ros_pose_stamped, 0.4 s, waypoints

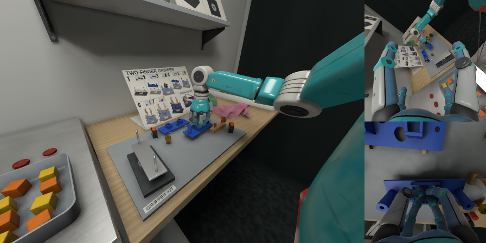R 451 -441 905, -1 1 -100, -65 -76 0, 3, tips 0 -8 122, 8 0 122, 0 8 122, -8 0 122. L 419 93 1265, 1 -89 -46, -100 -1 0, 126, tips 0 73 123, 73 0 123, 0 -73 123, -73 0 123. Base. Head -42 28. Camera 144 -61 1181, 66 -59 -47, -67 -74 0
right_pose: {position: {x: 0.4514, y: -0.4406, z: 0.9049}, orientation: {x: -0.938, y: 0.347, z: 0.006, w: 0.005}}
right_gripper: {position: 0.0026}
right_thumb: {thumb_x: 0.0000, thumb_y: -0.0076, thumb_z: 0.1216}
right_index: {index_x: 0.0083, index_y: 0.0000, index_z: 0.1224}
right_middle: {middle_x: 0.0000, middle_y: 0.0084, middle_z: 0.1224}
right_ring: {ring_x: -0.0080, ring_y: 0.0000, ring_z: 0.1222}
left_pose: {position: {x: 0.4187, y: 0.0925, z: 1.2653}, orientation: {x: 0.605, y: -0.602, z: 0.369, w: 0.367}}
left_gripper: {position: 0.1261}
left_thumb: {thumb_x: 0.0000, thumb_y: 0.0727, thumb_z: 0.1231}
left_index: {index_x: 0.0728, index_y: 0.0000, index_z: 0.1231}
left_middle: {middle_x: 0.0000, middle_y: -0.0728, middle_z: 0.1231}
left_ring: {ring_x: -0.0728, ring_y: 0.0000, ring_z: 0.1231}
base: {forward: 0.0000, left: 0.0000, turn_left: 0.000}
head: {pan: -0.733, tilt: 0.487}

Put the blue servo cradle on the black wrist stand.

right_pose: {position: {x: 0.4505, y: -0.4306, z: 0.9953}, orientation: {x: -0.945, y: 0.327, z: 0.006, w: 0.004}}
right_gripper: {position: 0.0000}
right_thumb: {thumb_x: 0.0000, thumb_y: 0.0105, thumb_z: 0.1084}
right_index: {index_x: -0.0201, index_y: 0.0000, index_z: 0.0998}
right_middle: {middle_x: 0.0000, middle_y: -0.0200, middle_z: 0.0997}
right_ring: {ring_x: 0.0196, ring_y: 0.0000, ring_z: 0.1006}
left_pose: {position: {x: 0.4188, y: 0.0926, z: 1.2653}, orientation: {x: 0.605, y: -0.602, z: 0.369, w: 0.367}}
base: {forward: 0.0001, left: 0.0000, turn_left: 0.000}
